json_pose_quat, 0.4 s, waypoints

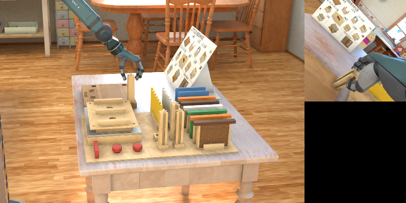R 45 -688 145, 0 -2 -100, -4 -100 2, 38, tips 15 21 125, 24 73 125, 6 73 125. Base. Camera -1869 -310 804, 90 -23 -37, -23 -97 2
{"arm": {"position": [0.045, -0.688, 0.145], "rotation": [0.011, 1.000, -0.021, -0.001], "gripper": 0.038, "thumb": [0.015, 0.021, 0.125], "index": [0.024, 0.073, 0.125], "middle": [0.006, 0.073, 0.125]}, "base": [0.000, 0.000, 0.000]}

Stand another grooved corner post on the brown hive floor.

{"arm": {"position": [0.043, -0.692, 0.191], "gripper": 0.037, "middle": [0.006, 0.074, 0.125]}}
